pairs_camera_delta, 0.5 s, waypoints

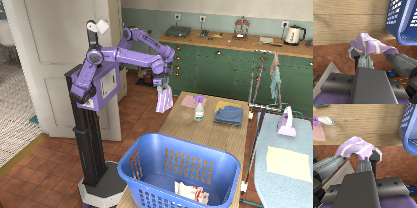R 25 -75 1595, 10 74 67, -19 67 -72, 2. L 57 -116 1663, -4 94 35, -53 28 -80, 3. Base. Camera 2032, -1 -85 -53

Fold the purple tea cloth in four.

R: position x=+37 y=+23 z=-12 rotation rx=-1.5 ry=+1.9 rz=-2.2 grip=-1 | L: position x=+38 y=+19 z=-12 rotation rx=-1.0 ry=+1.6 rz=-2.5 grip=+15 | base forward=+0 left=+0 turn_left=+0.0
